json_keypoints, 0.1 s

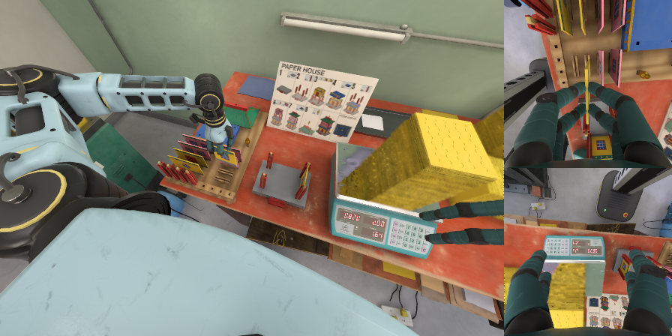R 302 -281 1196, 0 0 -100, -21 98 0, 112, tips 19 -66 131, 19 66 131, -19 66 131, -19 -66 131. L 389 272 1003, 0 0 -100, 100 3 0, 0, tips 19 5 131, 19 -8 131, -19 -8 131, -19 6 130. Base. Head 25 60. Camera 113 28 1482, 45 21 -87, 43 -91 0
{"right": {"points": [301.9, -281.4, 1315.7, 315.8, -345.7, 1195.7, 287.6, -217.0, 1195.7], "thumb": [18.6, -65.9, 131.1], "index": [18.6, 65.8, 131.2], "middle": [-18.6, 65.7, 131.2], "ring": [-18.6, -65.7, 131.2]}, "left": {"points": [388.5, 271.8, 1123.4, 398.7, 272.2, 1003.4, 378.7, 271.7, 1003.4], "thumb": [18.6, 5.3, 130.7], "index": [18.6, -8.4, 131.0], "middle": [-18.6, -7.6, 130.9], "ring": [-18.6, 6.1, 130.3]}, "base": [0.0, 0.0, 0.000], "head": [0.439, 1.047]}

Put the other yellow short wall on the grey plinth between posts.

{"right": {"points": [301.9, -281.3, 1315.7, 315.8, -345.6, 1195.7, 287.6, -216.9, 1195.8], "thumb": [18.6, -65.8, 131.2], "index": [18.6, 65.7, 131.2]}, "left": {"points": [395.1, 255.3, 1147.9, 403.6, 254.3, 1027.8, 384.0, 258.0, 1028.0], "thumb": [18.6, -15.7, 118.3], "index": [18.6, 22.2, 111.2], "middle": [-18.6, 22.5, 111.2], "ring": [-18.6, -21.1, 111.9]}, "base": [-0.1, 0.0, 0.000]}
